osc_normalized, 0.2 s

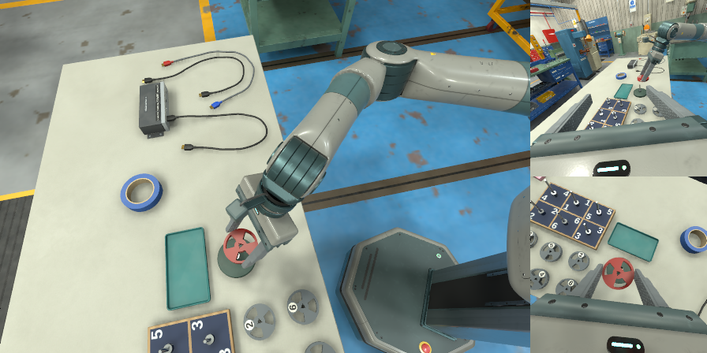R 647 246 146, 28 36 -89, 78 -62 -1, 74. L 411 552 303, 84 -47 -28, -50 -87 -3, 128. Camera 530 339 710, 21 -41 -89, -91 -41 -3

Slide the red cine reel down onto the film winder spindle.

[0.042, 0.023, -0.082, 0.002, -0.011, 0.019, 0.09, 0.000, 0.000, 0.000, 0.000, 0.000, 0.000, -1.00]
